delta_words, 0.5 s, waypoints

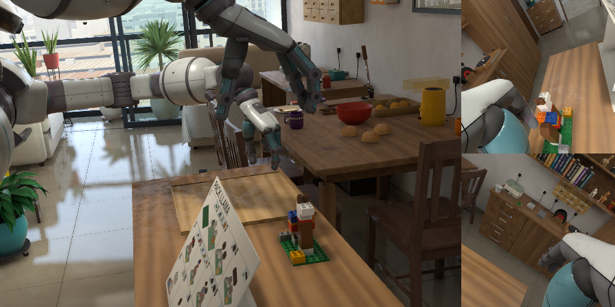R 41 184 828, 0 100 0, 98 0 21, 119, tips 21 -14 152, 30 130 154, 6 130 155. L 56 455 1352, 0 100 -1, -68 0 73, 38, tips 21 -18 153, 21 -98 155, 9 -54 93. Base. Camera 684, -2 30 95, 100 7 0

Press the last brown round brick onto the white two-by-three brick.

done
